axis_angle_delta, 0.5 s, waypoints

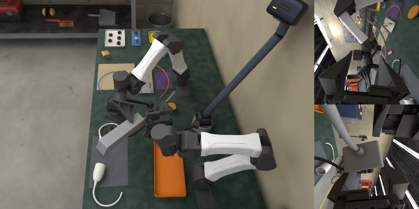R 360 128 223, 4 100 3, -31 -1 95, 62. L 229 98 276, 23 -96 -16, 9 18 -98, 75. Camera 345 660 1037, -10 -61 -79, -99 9 6

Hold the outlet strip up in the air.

right position: -2.9 -5.6 5.4; rotation: 0.59 0.75 0.30 15.8; gripper: 5.2
left position: 0.1 -0.3 0.0
